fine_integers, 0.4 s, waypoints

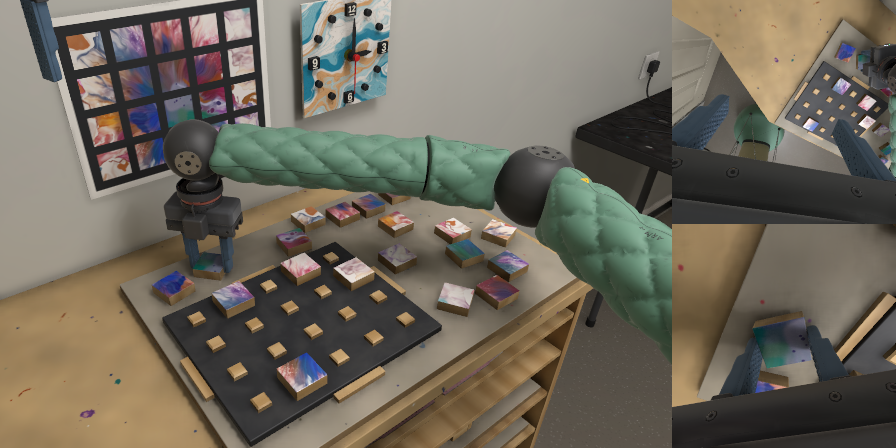R 928 -333 34, 0 0 -100, -91 -42 0, 47. L 872 -67 431, 0 0 -100, 0 -100 0, 110. Camera 334 146 611, 48 -68 -56, -81 -58 1
92766,-33296,3353,26456,-16924,6,4716,87210,-6747,43052,-31394,-6,27,11000

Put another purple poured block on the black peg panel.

92654,-33313,5569,26532,-16805,-16,4108,87242,-6753,43029,-31397,0,45,11000
